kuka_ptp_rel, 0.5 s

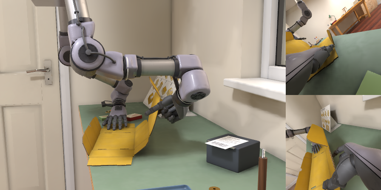R joints 1 17 88 71 -101 -16, 303 -200 935, -72 46 -51, 65 71 -27, 52, tips 15 0 125, 25 92 126, 5 44 74, -11 40 66, -27 38 59. L joints -5 11 68 61 -87 -124, 225 208 759, -5 -26 -96, 26 93 -27, 31, tips 56 -104 74, 30 -144 96, 5 -155 99, -20 -145 97, -44 -122 85. Torso joints 724. Base. Camera 3 -1272 1180, 23 96 -16, 97 -24 -1

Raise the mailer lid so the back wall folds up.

R: PTP_REL {A1 -12.52, A2 -0.93, A3 13.98, A4 -4.19, A5 2.85, A6 -8.27}
R: GRIP(51.6)
L: PTP_REL {A1 0.08, A2 0.00, A3 -0.02, A4 -0.01, A5 -0.02, A6 0.02}
L: GRIP(15.5)
L: SET_index({index_x -0.1, index_y 1.5, index_z 0.7})
L: SET_ring({ring_x 0.1, ring_y 1.1, ring_z 0.9})
